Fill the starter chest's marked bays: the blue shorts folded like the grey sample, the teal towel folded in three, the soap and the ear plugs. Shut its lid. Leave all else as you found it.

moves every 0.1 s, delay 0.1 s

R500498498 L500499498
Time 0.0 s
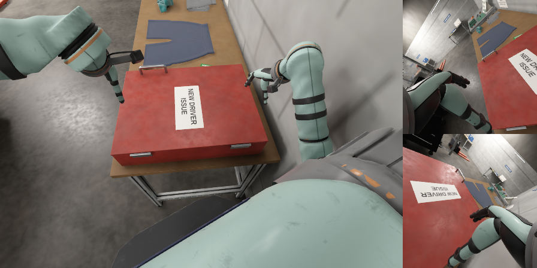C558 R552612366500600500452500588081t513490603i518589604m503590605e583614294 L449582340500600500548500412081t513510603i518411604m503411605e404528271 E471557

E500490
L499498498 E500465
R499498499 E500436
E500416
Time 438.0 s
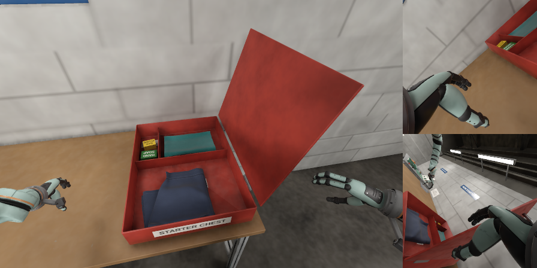C541 R592607322444567548439427530063t513501604i517577605m504577605e637562232 L388640333500599514536513408071t512503605i518419605m503419605e375548256 E489540

R528471512504497513500
R527469514504498513500
R526467516505498513500
R524467517505497513500
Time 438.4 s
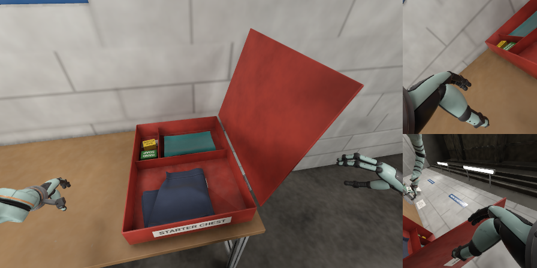C541 R603593328430552549453415523063t513501604i517577605m504577605e638564237 L388640333500599514536513408071t512503605i518419605m503419605e375548256 E489540

R522467518504497513500
R519468519504497513500
R516468520504497513500
R512470520504497513500
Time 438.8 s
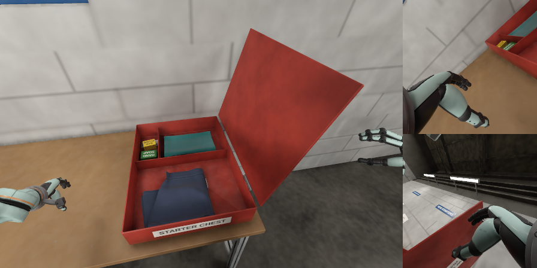C541 R611579336419534547469406516063t513501604i517577605m504577605e637567248 L388640333500599514536513408071t512503605i518419605m503419605e375548256 E489540

R507473519505498512500
R502475519504498511500
R499477520503498510500
R496479522503499509500
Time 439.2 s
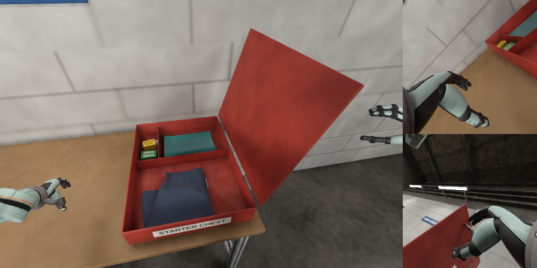C541 R612568345412518544485402509063t513501604i517577605m504577605e636571258 L388640333500599514536513408071t512503605i518419605m503419605e375548255 E489540

R494480525503499508500
R493480528502499507500
R492481531502499507500
R491483534502499508500
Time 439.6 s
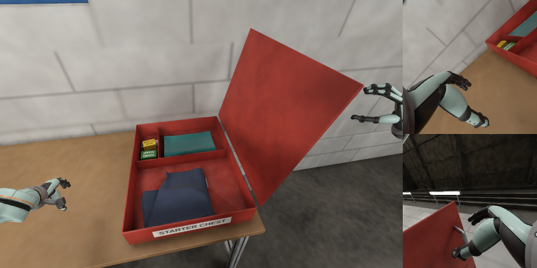C541 R609560358409506542496400506063t513501604i517577605m504577605e631575272 L388640333500599514536513408071t512503605i518419605m503419605e375548255 E489540

R489484535502499508500
R488486532502499506500
R488489528502500505500
R491492521501500504500
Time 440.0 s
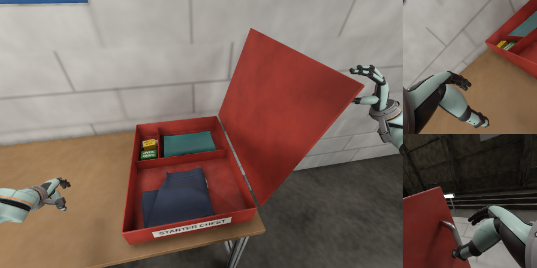C541 R604554372408495539506400502063t513501604i517577605m504577605e622577288 L389640332500599514536513407071t512503605i518419605m503419605e375548255 E489540

R493494514501500503500
R496497506
R499498501
hold
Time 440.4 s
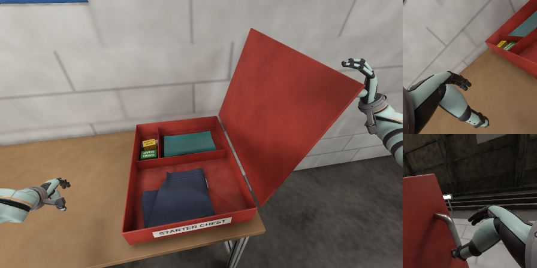C541 R603553376408493539509400502063t513501604i517577605m504577605e619576293 L389640332500599514536513407071t512503605i518419605m503419605e376548255 E489540

hold
R497498500
R493498501
R490498502
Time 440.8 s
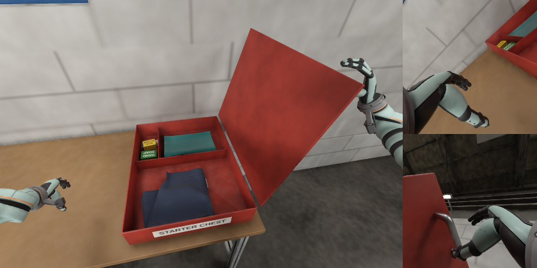C541 R601553377408493539509400502063t513501604i517577605m504577605e618577294 L388640332500599514536513408071t512503605i518419605m503419605e375548255 E489540

R488497503
R486497504
R486497504
R486497504
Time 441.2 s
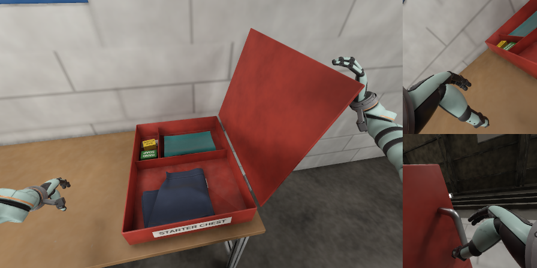C541 R597553379408493539509400502063t513501604i517577605m504577605e617577294 L389640332500599514536513407071t512503605i518419605m503419605e375548255 E489540

R486497504
R487497504
R489498503
R492498502
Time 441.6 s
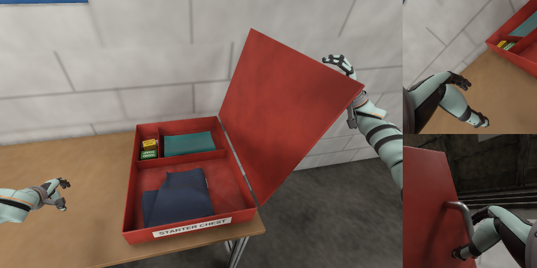C541 R590552382408493539509400502063t513501604i517577605m504577605e616579296 L389640332500599514536513408071t512503605i518419605m503419605e376548255 E489540

R494498501
hold
hold
hold
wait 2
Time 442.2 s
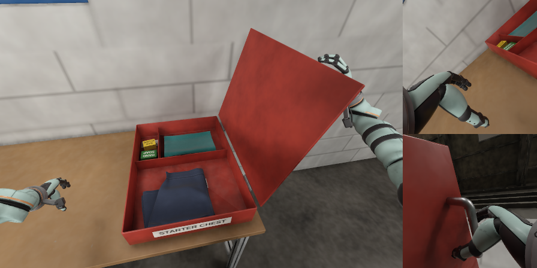C541 R589552382408493539509400502063t513501604i517577605m504577605e615579296 L389640332500599514536513407071t512503605i518419605m503419605e376548255 E489540

R499498498
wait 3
Rt500505500i500495500m500495500
hold
Rt500505500i500495500m500495500
Rt500505500i500495500m500495500
Rt500505500i500495500m500495500
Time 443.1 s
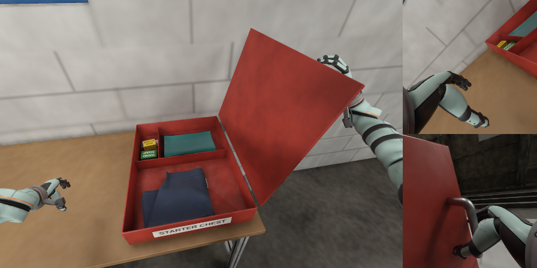C541 R589552382408493539509400502053t513506604i517572605m504572605e615579296 L389640332500599514536513407071t512503605i518419605m503419605e375548255 E489540

Rt500505500i501500500m500495500
Rt500504500m500495500
Rt500504500m500495500
Rt500504500m500495500
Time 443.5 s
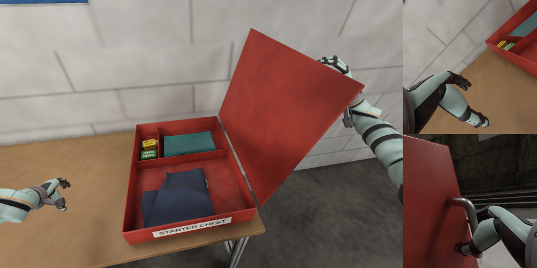C541 R589552382408493539509400502045t513511604i518572605m504566605e615579296 L389640332500599514536513407071t512503605i518419605m503419605e375548255 E489540

Rt500504500m500495500
Rt500504500m500495500
Rt500504500m500495500
Rt500504500m500495500
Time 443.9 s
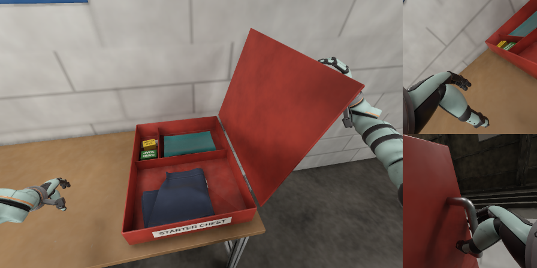C541 R589552382408493539509400502039t513515604i518572605m504560605e615579296 L389640332500599514536513407071t512503605i518419605m503419605e375548255 E489540

Rt500504500m500495500
Rt500504500m500495500
Rt499504500m500495500
Rt499504500m500495500
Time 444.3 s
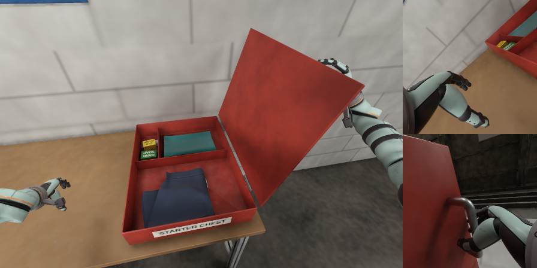C541 R589552382408493539509400502030t513520605i518572605m504554605e615579296 L389640332500599514536513407071t512503605i518419605m503419605e375548255 E489540

Rt500504500m500495500
Rt500504500m499495500
Rt500504500m499495500
Rt500504500m500494500
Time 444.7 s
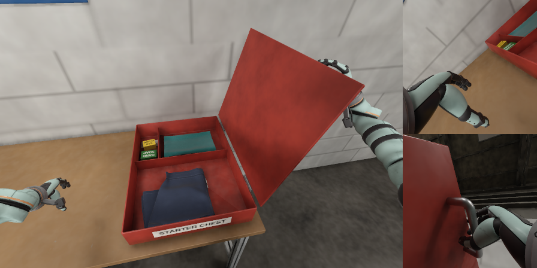C541 R589552382408493539509400502023t513525605i518572605m503548606e615579296 L389640332500599514536513407071t512503605i518419605m503419605e375548255 E489540

Rt500504500m500495500
Rt500504500
Rt500504500
Rt500504500
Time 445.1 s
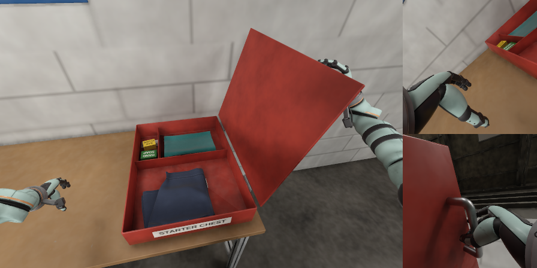C541 R589552382408493539509400502015t513529605i518572605m503542606e615579296 L389640332500599514536513407071t512503605i518419605m503419605e375548255 E489540

Rt500501500m500499500
Rt501514494i499489499m501494497
Rt503527486i499479497m501490494
Rt505535478i499471494m501487492
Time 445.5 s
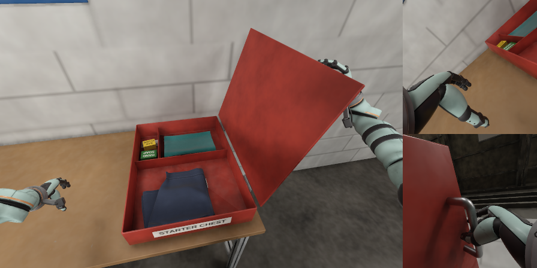C541 R589552382408492539509400502007t514536602i518572605m504538604e615579296 L389640332500599514536513407071t512503605i518419605m503419605e375548255 E489540

Rt503526485i499472495m500491495
Rt502524486i499468493m500494496
Rt501519489m500498499
hold
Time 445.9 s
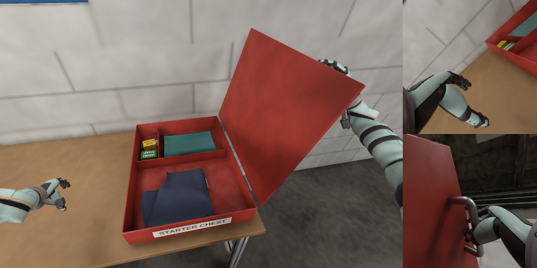C541 R588553382409489539512401501000t515542600i517573605m504530599e615580296 L389640332500599514536513407071t512503605i518419605m503419605e376548255 E489540

Rm500499499
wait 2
R497495497499500495500
R493493496499500494500
R488491495499501492500t500518490
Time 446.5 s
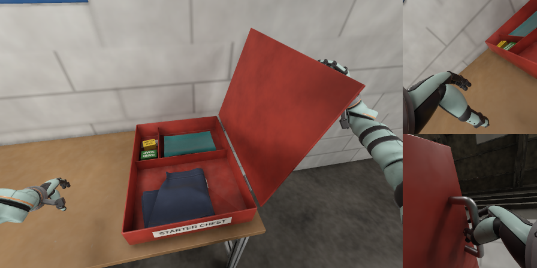C541 R587552382409490539511401500000t515542600i516573605m504530599e615580295 L389640332500599514536513407071t512503605i518419605m503419605e375548255 E489540

R482490494500500491500
R478490493500500491500
R477490493500500491500
R477490493500500491500
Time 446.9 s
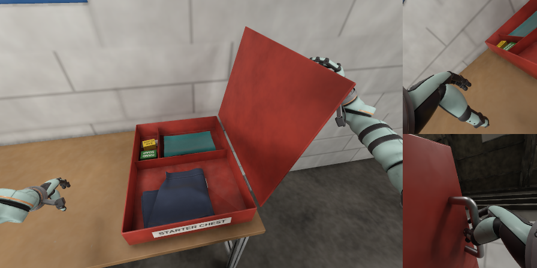C541 R579550380408495540505400499000t514541600i516572605m504530599e617580293 L388640332500599514536513407071t512503605i518419605m503419605e375548255 E489540

R477491493500500491500
R478491493500500490500
R478491493500500490500t499518491i501469493
R477492492500500491500
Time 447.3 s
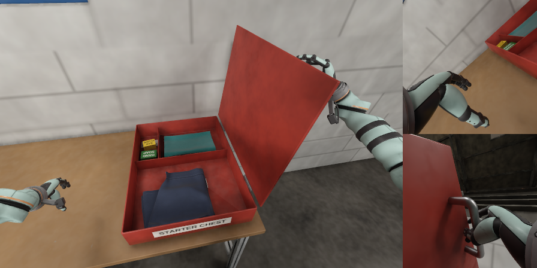C541 R569548378408503540496400498000t514541600i516572605m504530599e618579292 L389640332500599514536513407071t512503605i518419605m503419605e375548255 E489540

R477492492500500491500
R477493492500500491500
R477494492501500491500
R477494492501500491500
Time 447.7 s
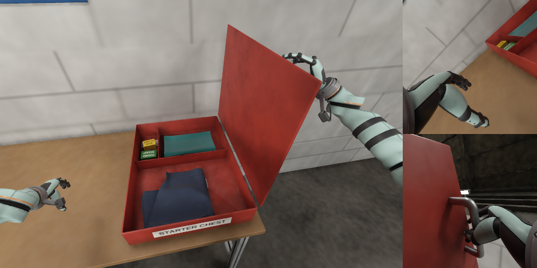C541 R559547376409509540488401497000t514541600i517572605m504530599e618578292 L389640332500599514536513407071t512503605i518419605m503419605e375548254 E489540

R477495492501500491500
R478496492501499491500
R478496492501499491500t499517491
R477496492500500491500
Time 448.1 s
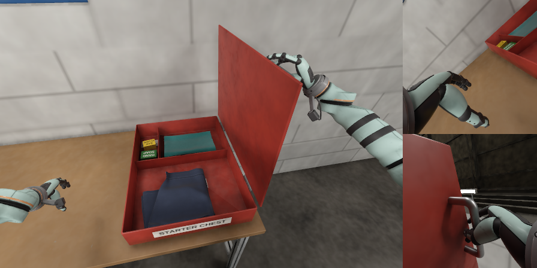C541 R550547374410515540481402495000t514541600i516572605m504530599e618577293 L389640332500599514536513407071t512503605i518419605m503419605e375548254 E489540

R477497491500500492500
R478498491501500492500
R478498491501500491500
R478499491501500491500
